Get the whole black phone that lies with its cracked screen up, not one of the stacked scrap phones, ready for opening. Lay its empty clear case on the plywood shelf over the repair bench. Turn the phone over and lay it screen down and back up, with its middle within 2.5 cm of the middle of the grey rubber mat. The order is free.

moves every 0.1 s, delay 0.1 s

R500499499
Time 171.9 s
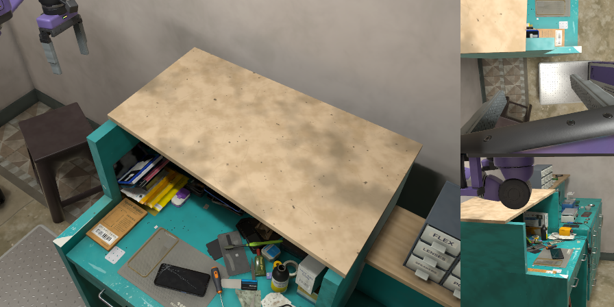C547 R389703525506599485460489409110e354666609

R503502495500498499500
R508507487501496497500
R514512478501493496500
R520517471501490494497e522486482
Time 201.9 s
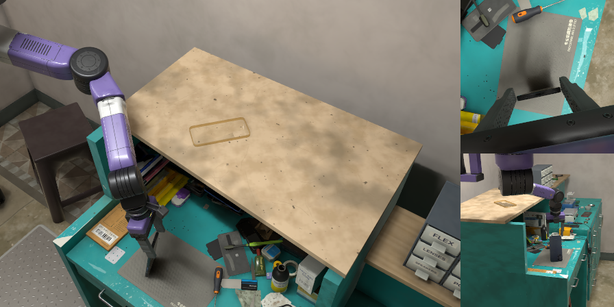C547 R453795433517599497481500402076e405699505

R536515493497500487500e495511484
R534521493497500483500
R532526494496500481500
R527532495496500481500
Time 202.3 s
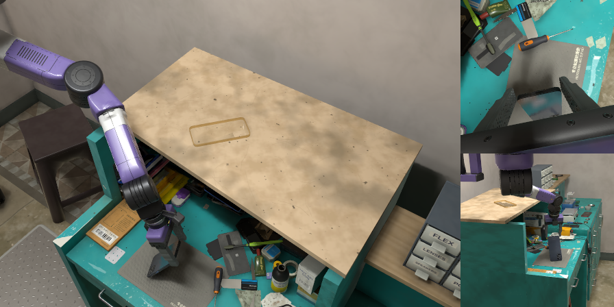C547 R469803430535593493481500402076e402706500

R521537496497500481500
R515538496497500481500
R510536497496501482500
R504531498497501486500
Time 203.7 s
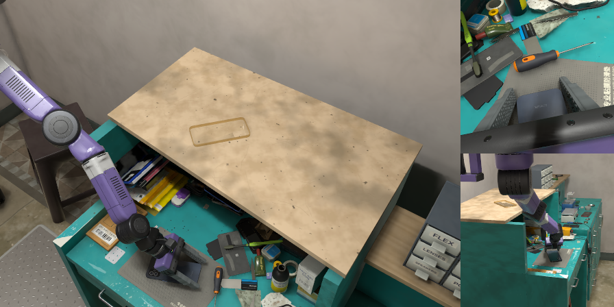C547 R479830428567573487481500402076e385730485

R498499499
hold
hold
R499499499500500500514
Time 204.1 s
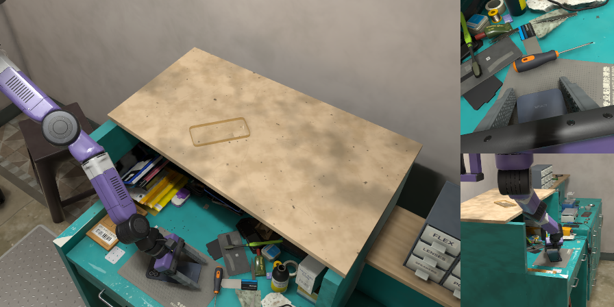C547 R479830428568573487481500402076e385730485

hold
hold
hold
R500497501500500500505
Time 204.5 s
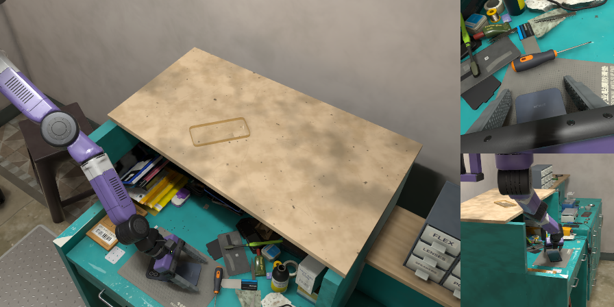C547 R479830427567573487481500402090e384730484

R500490501
R499481501500500501506
R495472501e529471525
R491465502500500502505
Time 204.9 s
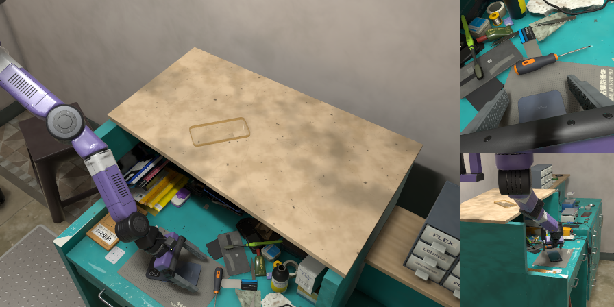C547 R479825427567573487481500402101e392722492

R484462504501500503500
R479461505501500503503
R480464505
R483469504500499502500
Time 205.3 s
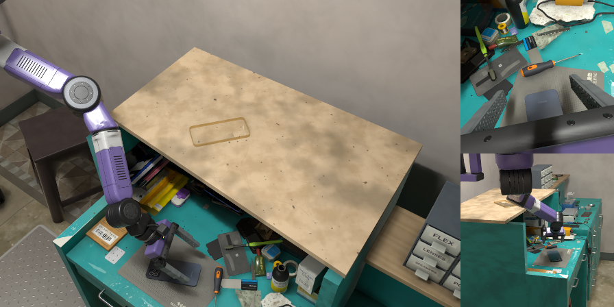C547 R472809429565575487480500402109e403709505

R487478502e508481509
R491485501
R495491501501500501500
hold
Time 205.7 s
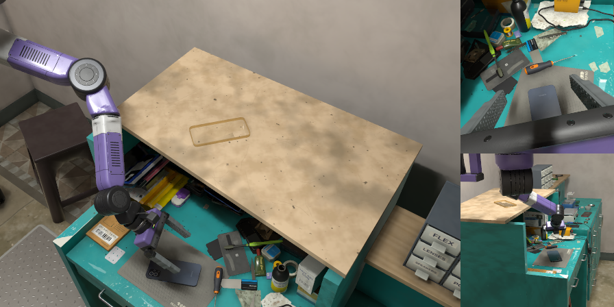C547 R467801430564576488481500402109e405703508

hold
hold
hold
hold
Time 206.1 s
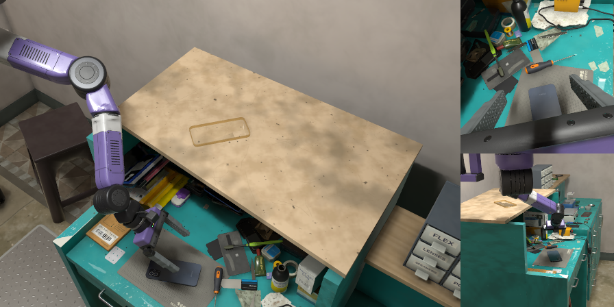C547 R467800430563577488481500402109e405703508

hold
hold
hold
hold
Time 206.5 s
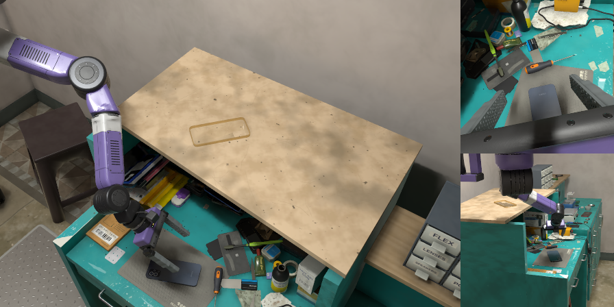C547 R467800430563577488481500402109e405703508

hold
hold
hold
hold
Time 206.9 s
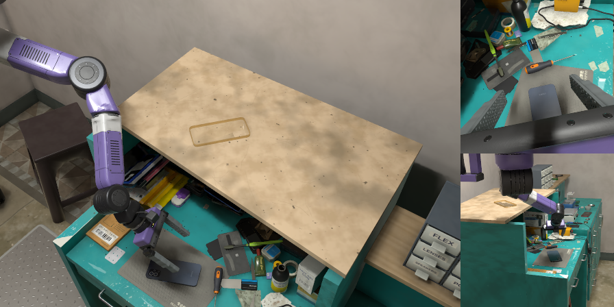C547 R467800430563577488481500402109e405703508

done
